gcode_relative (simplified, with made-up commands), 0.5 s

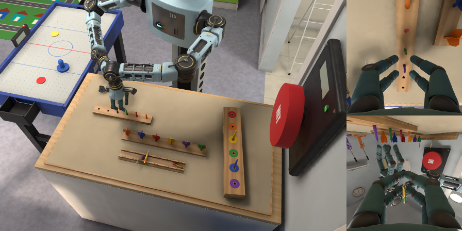R 448 -67 142, 34 94 8, -94 34 0, 0, tips 19 -5 130, 19 8 130, -19 10 131, -19 -11 131. L 541 25 89, 2 4 -100, 91 41 3, 23, tips 19 19 131, 19 -19 131, -19 -19 131, -19 19 131. Base. Camera 1066 700 1142, -48 -34 -81, -58 82 0

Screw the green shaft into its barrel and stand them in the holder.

T2 G91 G1 X0.2 Y1.9 Z-0.6 A0.0 B0.0 C0.0 S22.7
